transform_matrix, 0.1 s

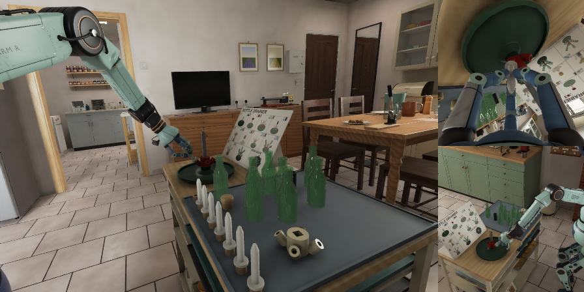R 585 370 111, 61 -19 -77, 79 3 61, 8, tips 0 -11 146, 10 6 146, -11 7 146. Base. Camera 166 -415 344, 59 78 -23, 79 -61 -6
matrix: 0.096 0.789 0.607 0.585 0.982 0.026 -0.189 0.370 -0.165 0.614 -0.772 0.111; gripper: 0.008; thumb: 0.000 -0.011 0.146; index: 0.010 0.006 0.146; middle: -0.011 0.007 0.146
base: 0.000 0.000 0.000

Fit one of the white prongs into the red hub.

matrix: 0.095 0.788 0.608 0.588 0.982 0.026 -0.188 0.369 -0.164 0.615 -0.771 0.106; gripper: 0.000; thumb: 0.000 0.004 0.137; index: -0.008 -0.005 0.133; middle: 0.008 -0.005 0.133
